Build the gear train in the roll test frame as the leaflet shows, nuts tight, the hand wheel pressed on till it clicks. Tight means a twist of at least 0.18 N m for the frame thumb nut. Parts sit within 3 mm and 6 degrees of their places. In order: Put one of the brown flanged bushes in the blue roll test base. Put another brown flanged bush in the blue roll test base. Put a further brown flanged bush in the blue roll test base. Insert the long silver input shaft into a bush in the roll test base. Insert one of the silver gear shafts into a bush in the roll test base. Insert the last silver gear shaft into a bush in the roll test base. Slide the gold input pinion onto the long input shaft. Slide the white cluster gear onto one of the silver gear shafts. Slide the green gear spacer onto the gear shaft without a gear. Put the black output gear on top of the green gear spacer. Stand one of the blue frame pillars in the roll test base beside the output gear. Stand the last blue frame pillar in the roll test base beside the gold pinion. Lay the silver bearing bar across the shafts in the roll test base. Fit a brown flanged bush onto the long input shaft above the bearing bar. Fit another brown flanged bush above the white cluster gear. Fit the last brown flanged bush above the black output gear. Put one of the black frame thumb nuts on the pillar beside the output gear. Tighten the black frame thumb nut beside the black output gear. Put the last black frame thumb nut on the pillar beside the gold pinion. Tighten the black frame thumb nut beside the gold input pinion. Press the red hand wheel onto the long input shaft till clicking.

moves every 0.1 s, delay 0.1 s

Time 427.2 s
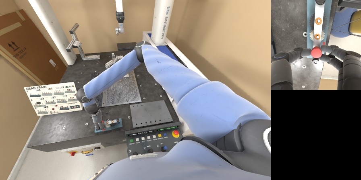C548 R428697333500600499521500402023t500476659i515523659m485520660e511567384

Rt500493501i500506500m500508500
Rt500494500i500508500m500508500
Ri500505500
Ri500502501
hold
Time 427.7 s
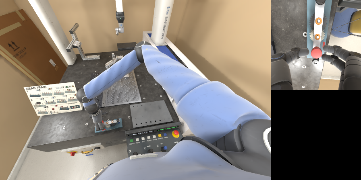C548 R428697333500600499521500402039t500468659i515530659m485529660e511567384

R499494499
R499482499
R500469498501501499500
R500457498
R499451498
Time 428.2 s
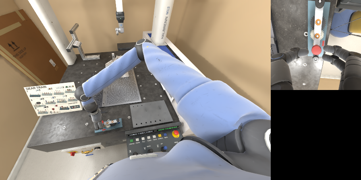C549 R428690333500600500521500402040t500468659i515530660m485530660e511563384

R499454499
R500462499e494448497
R499472499e494452497
R498481498500499499500
R499492498
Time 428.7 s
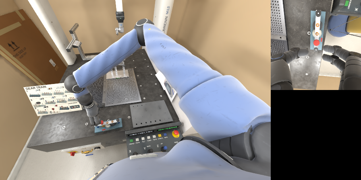C548 R428668333500600501521501402040t500468659i515530660m485530660e510541384

hold
hold
R499499499
hold
hold
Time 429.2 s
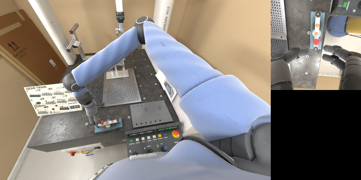C549 R428667333500600500521500402040t500468659i515530660m485530660e510540384

hold
hold
hold
hold
hold
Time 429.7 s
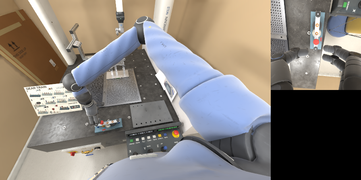C548 R428667333501600500521500402040t500468659i515530660m485530660e510540384

hold
hold
hold
hold
hold
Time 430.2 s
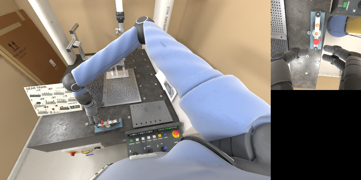C548 R428667333501600500521500402040t500468659i515530660m485530660e510540384

done
